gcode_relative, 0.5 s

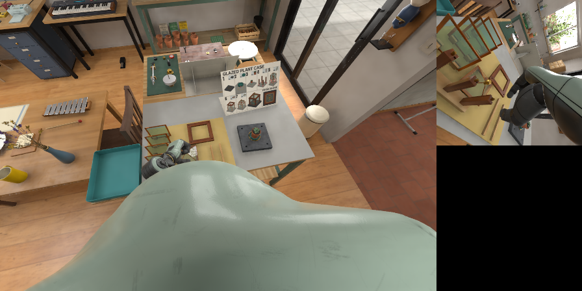R 447 64 197, 1 -47 -88, 100 -3 2, 18, tips 20 30 148, 20 82 150, 8 52 90, -13 48 80. Camera 92 -15 934, 45 -11 -89, -23 -97 0

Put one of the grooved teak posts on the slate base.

G91 G1 X-7.3 Y24.4 Z-0.1 A-0.5 B0.0 C0.1 S18.1
